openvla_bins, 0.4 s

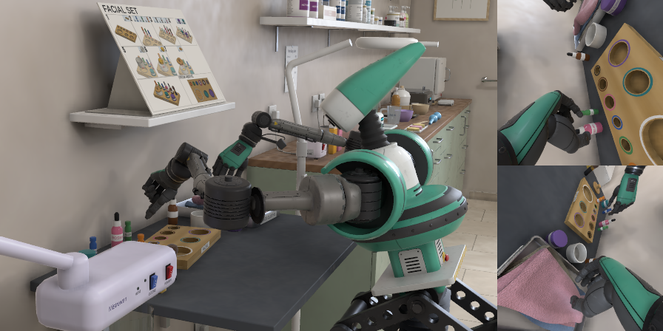R -57 57 2142, -23 81 55, -60 33 -73, 26, tips 15 26 124, 21 68 125, 4 67 125, -13 67 122, -27 70 109. L -259 122 1815, -62 78 7, 11 18 -98, 18, tips 15 -24 124, 16 -70 126, 6 -43 74, -10 -40 66, -21 -39 60. Base. Camera 1343, 2 -98 -18

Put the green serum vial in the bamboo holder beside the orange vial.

128 128 128 128 128 128 69 128 128 128 128 128 128 128 128 128 128 128 128 128 128 128 111 133 156 127 121 125 48 128 128 128 128 128 128 128 128 128 128 128 128 128 128 128 128 128 128
